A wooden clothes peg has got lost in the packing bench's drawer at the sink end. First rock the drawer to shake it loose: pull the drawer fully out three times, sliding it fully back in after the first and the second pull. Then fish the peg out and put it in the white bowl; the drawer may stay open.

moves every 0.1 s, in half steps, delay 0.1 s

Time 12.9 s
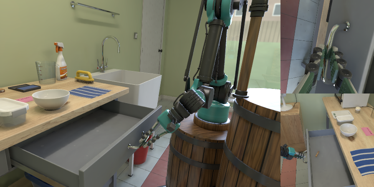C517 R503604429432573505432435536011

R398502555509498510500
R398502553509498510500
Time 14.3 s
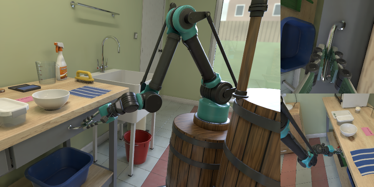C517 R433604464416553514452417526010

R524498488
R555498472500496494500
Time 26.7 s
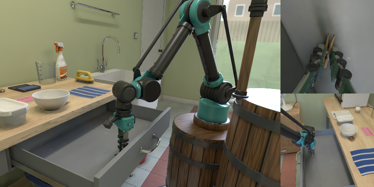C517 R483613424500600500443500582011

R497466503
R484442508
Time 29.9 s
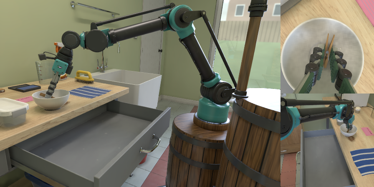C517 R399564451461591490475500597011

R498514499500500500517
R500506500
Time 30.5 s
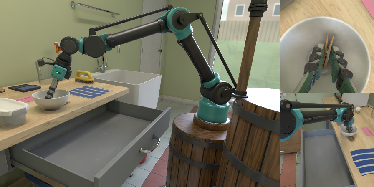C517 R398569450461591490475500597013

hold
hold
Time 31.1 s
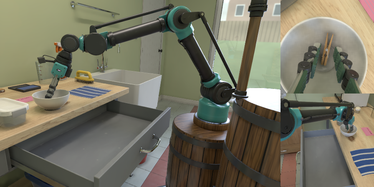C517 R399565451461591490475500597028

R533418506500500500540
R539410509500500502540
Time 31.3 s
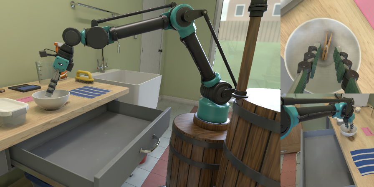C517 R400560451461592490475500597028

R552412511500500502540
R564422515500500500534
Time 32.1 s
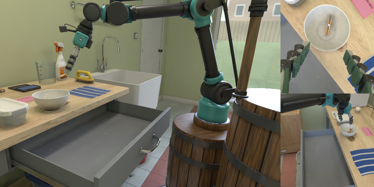C517 R420535456461591490475500597070

hold
hold
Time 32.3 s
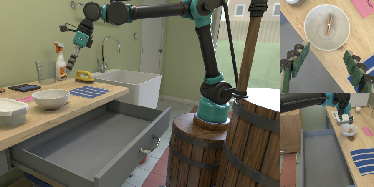C517 R421535456461591490475500597070

hold
hold
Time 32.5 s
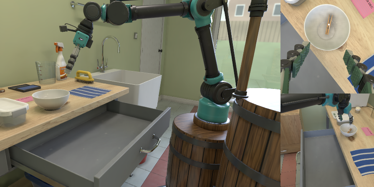C517 R421535456461591490475500597070

hold
hold
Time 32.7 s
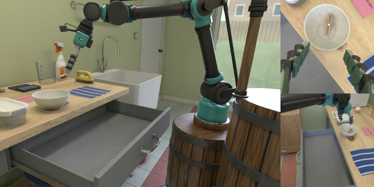C517 R421535456461591490475500597070

hold
hold
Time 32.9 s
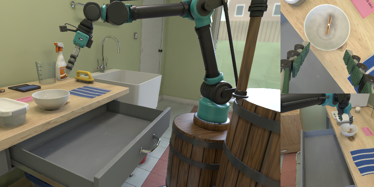C517 R421535456461591490475500597070

done
